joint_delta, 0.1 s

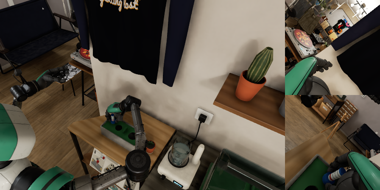R joints 101 43 -89 80 125 -69 -63, 561 -114 92, 0 6 -100, -4 100 6, 21, tips 14 29 123, 24 66 125, 5 65 124, -10 40 63, -21 39 57. L joints 36 20 -2 140 24 -71 106, 533 142 341, 60 -80 1, -80 -60 9, 96, tips 15 12 123, 21 -106 124, 4 -106 125, -13 -107 122, -28 -104 102. Torso joints 187. Base. Camera -16 -542 989, 65 29 -70, 44 -90 4

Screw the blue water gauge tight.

R556586425667361695844485t505534485i497479493m500484494r500500498l501501498 L499500501500500501500500 B500500500
